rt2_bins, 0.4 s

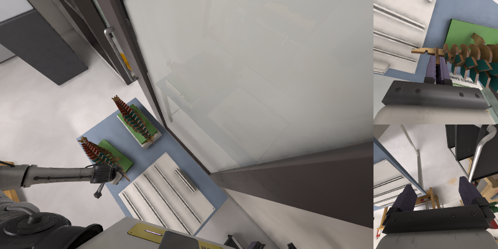R -23 -370 244, -30 7 -95, -62 -77 14, 94. L 139 387 173, 0 0 -100, 37 93 0, 6. Camera 215 13 980, 36 9 -93, 24 -97 0

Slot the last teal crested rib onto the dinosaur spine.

0 128 128 128 128 128 128 0 128 128 116 128 128 128 198
